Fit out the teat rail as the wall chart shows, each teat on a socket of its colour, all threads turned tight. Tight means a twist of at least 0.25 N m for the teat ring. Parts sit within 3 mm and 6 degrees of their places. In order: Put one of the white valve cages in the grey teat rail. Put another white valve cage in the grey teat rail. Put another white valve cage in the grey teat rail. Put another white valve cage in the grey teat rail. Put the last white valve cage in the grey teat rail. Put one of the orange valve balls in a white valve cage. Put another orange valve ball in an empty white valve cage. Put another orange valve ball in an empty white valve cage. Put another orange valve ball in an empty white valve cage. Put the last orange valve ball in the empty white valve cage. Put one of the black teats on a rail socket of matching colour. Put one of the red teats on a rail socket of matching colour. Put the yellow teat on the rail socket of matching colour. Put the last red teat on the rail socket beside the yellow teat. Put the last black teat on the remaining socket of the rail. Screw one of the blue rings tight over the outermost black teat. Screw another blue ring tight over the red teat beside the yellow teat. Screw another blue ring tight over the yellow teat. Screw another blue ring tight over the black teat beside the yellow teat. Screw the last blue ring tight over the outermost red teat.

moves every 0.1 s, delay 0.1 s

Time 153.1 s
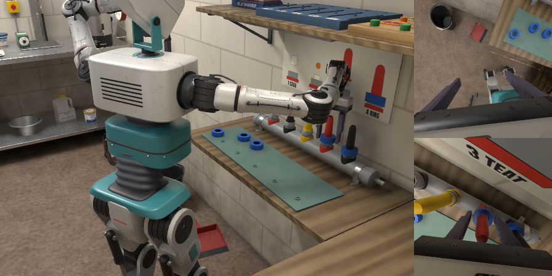C524 R609651583500600500583500444064e574594517 L443597644500600500584500446128e369541649

R500500500500440500500
R500501500500440500500
R500500500500441500500
R500500500500441499500e500496498
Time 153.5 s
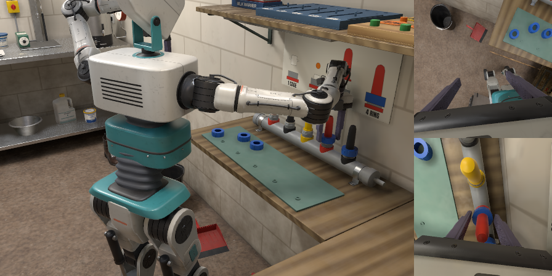C524 R609651583500600500595500530064e574594517 L443597644500600500584500446128e369541649

R500500500500445499483
R500500500500464500500
R500500500500489500500
R500500500500521500500
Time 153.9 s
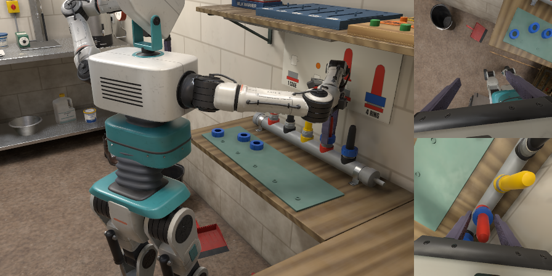C524 R609651583500600500557500582063e574593516 L443597644500600500584500446128e369541649

R500500500500547500500
R501500500500558500500
R501500500501559500500
R501500500501559500493e500499498
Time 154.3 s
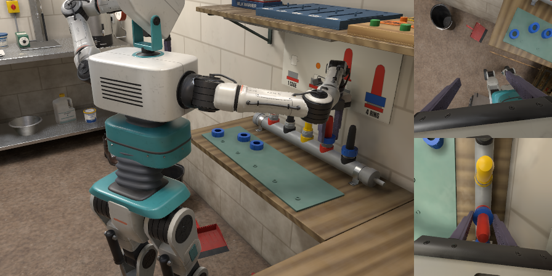C524 R609651582500600500596500527053e574594517 L443597644500600500584500446128e369541649

R501500500500559500504
R501500501500560500500
R501500501500560500500
R501500500500559500500
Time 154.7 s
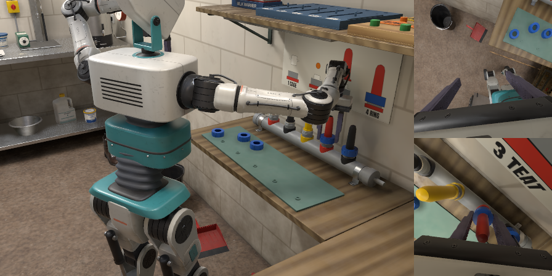C524 R609651582500600500581500442053e574594516 L443596644500600500584500446128e369541649

R502500500500559500500e500498500
R502500500500560500500
R502500500500560500500
R502500500500559500500
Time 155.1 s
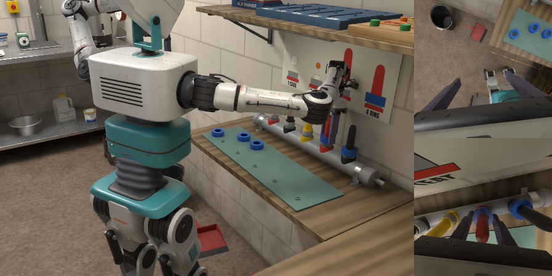C524 R608652582500600500516500401053e574594517 L443596644500600500584500446128e369541649

R502500500500559499500
R502500500500560499500
R502500500500560500500e500500500
R502500500500559500500
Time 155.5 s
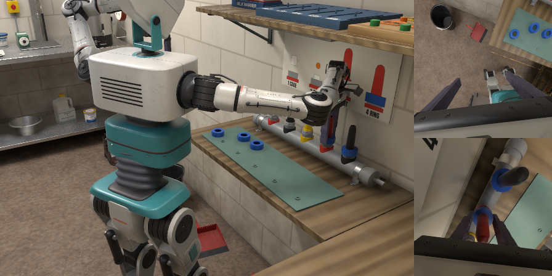C524 R609652583500600500433500426053e574595517 L443597644500600500584500446128e369541649

R501500500500555500511
R501500500500536500500
R501500499500511500500
R501500499500480500500
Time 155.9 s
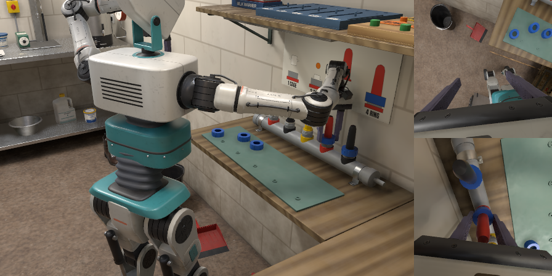C524 R609652583500600500400500492053e574595517 L443597644500600500584500446128e369541649

R501500500500454500500
R500500501500442500500e500496499
R500500500500440500500
R500499500500441500500
